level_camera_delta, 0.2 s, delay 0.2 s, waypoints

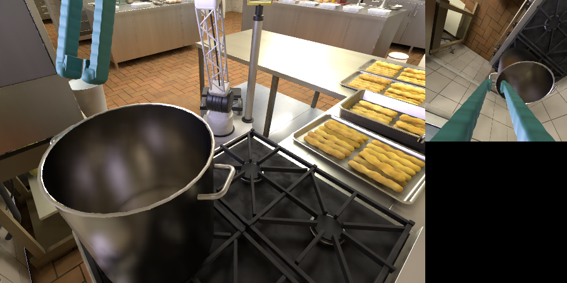R -270 177 459, -22 87 -45, 93 5 -35, 37. Camera 589, -1 63 78, 100 1 0

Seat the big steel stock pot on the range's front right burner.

R500499502501499500532
